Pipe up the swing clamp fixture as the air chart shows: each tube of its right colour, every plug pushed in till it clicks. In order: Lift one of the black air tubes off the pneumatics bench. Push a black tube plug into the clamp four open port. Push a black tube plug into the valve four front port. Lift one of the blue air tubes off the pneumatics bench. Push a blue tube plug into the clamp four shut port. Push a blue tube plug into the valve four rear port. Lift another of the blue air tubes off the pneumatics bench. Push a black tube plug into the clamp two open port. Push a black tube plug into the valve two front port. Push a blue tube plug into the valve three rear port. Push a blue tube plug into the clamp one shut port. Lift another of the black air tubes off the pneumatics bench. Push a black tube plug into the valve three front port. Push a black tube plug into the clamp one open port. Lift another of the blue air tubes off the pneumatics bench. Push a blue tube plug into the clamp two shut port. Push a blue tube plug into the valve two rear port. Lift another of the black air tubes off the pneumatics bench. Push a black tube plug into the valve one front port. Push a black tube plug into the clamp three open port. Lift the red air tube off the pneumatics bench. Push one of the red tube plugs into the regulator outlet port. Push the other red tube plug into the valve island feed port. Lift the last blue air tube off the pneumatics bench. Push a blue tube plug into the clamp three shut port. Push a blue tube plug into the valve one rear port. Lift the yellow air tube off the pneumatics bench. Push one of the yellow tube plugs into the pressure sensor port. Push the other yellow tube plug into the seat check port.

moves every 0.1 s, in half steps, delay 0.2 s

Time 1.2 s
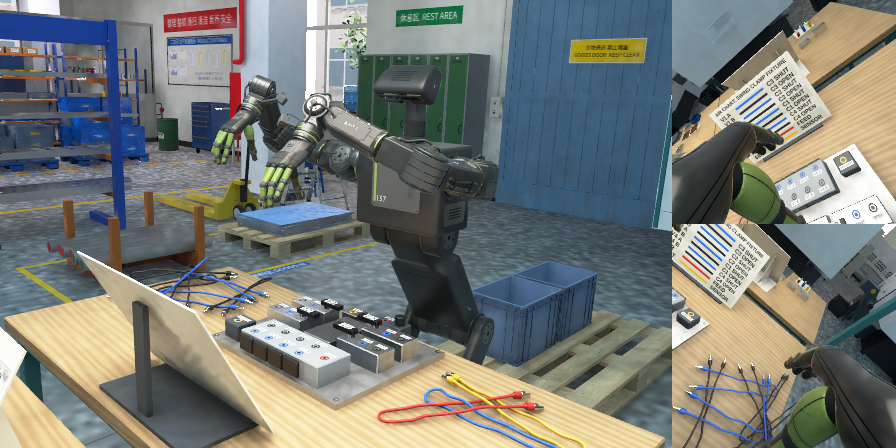C513 R431553687500600500434500425096t515488623i521606624m504606625r487607622l472604602e453546769 L471565601500600501565499576096t515512623i521394624m504394625r487393622l472396602e549543581

R503496499 Le497494501
hold
hold
hold
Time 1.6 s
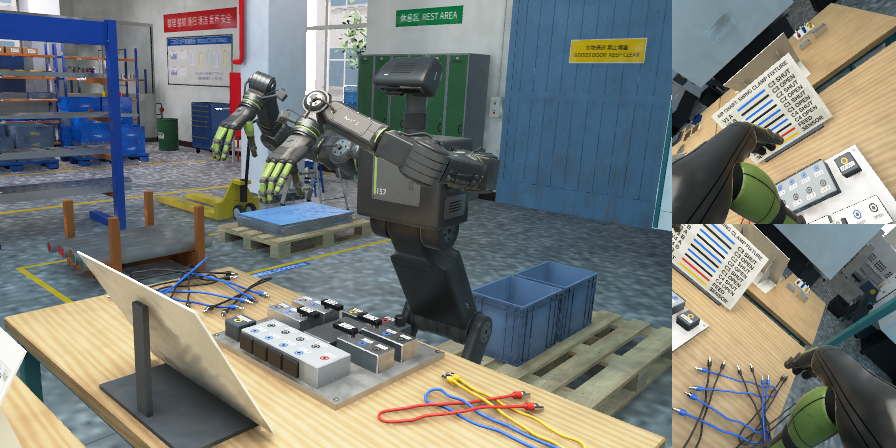C513 R431553687500600500434500425096t515488623i521606624m504606625r487607622l472604602e451547769 L470564601500600501565499576096t515512623i521394624m504394625r487393622l472396602e549541581

hold
Li499500500m500510500r500504501
Li497500500m500534493r500524499l501512505
Li495500500m501554471r501557481l505543504
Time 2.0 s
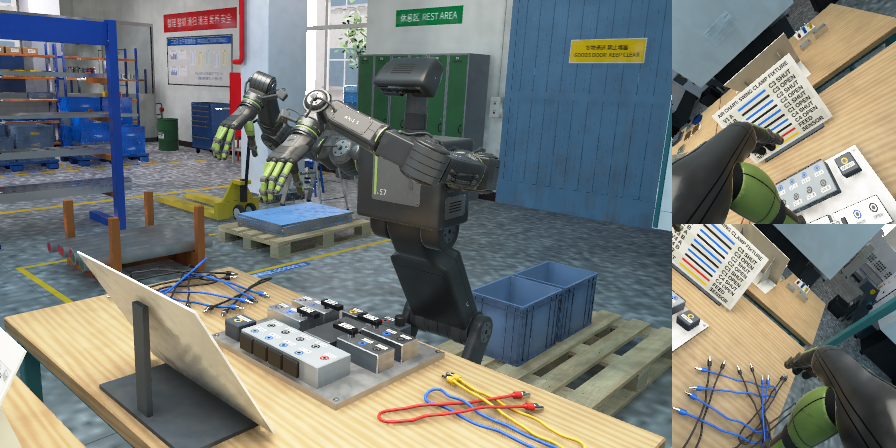C513 R431552687500600500434500425096t515488623i521606624m504606625r487607622l472604602e452546769 L471564601500600501565500576096t515512623i521394624m504396625r487394622l472396602e549541581

R504496501 Li495500500m502548457r502559455l507562480
Lm502525463r502536452l505548456
Lr501510469l502520458
Lm500502493l500502478
